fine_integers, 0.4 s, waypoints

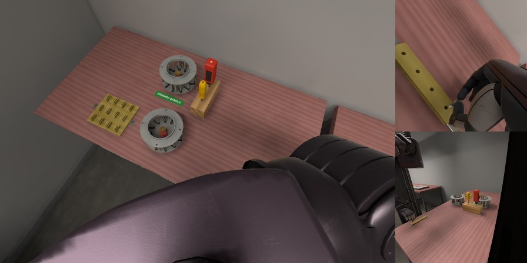R 27 -289 38, 0 0 -100, 87 -50 0, 0, tips 14 29 91, 16 46 92, 5 36 60, -8 34 54, -18 34 49. Base. Head -20 67. Camera 103 -23 787, 37 -13 -92, -34 -94 0
2663,-28874,3802,-27204,-15678,-10,0,1407,2933,9095,1550,4593,9218,514,3623,6037,-786,3394,5401,-1815,3356,4853,0,0,0,-3444,11686

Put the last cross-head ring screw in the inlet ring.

5059,-26647,7597,-25670,-17918,-93,20,1428,3054,9032,1556,4430,9151,508,3626,5998,-792,3404,5465,-1809,3352,4800,0,-5,0,-3443,11685
